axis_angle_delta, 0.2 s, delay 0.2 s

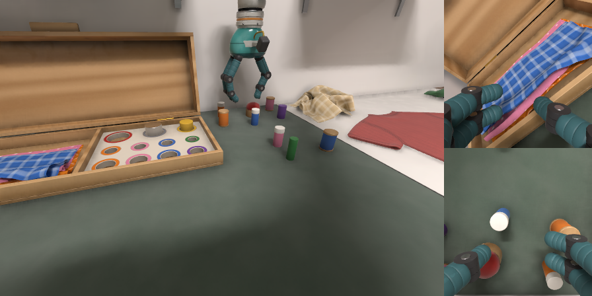R 621 -299 80, -1 0 -100, 7 100 0, 51, tips 0 -35 146, 12 33 147, -12 34 147. L 485 243 84, 88 -10 -47, -41 -66 -63, 29, tips 0 24 145, 12 -23 147, -12 -23 147. Base. Head -24 30. Camera 183 -37 210, 79 -35 -50, -41 -91 0

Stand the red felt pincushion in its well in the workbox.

right position: 3.0 -3.9 0.0; rotation: -0.13 -0.01 -0.99 2.0; gripper: 5.2; thumb: 0.0 0.0 0.0; index: 0.0 0.0 0.0; middle: 0.0 0.0 0.0
left position: 0.0 0.0 0.0; gripper: 3.0; thumb: 0.0 0.0 0.0; index: 0.0 -0.1 0.0; middle: 0.0 0.0 0.0
base: 0.0 0.0 0.0
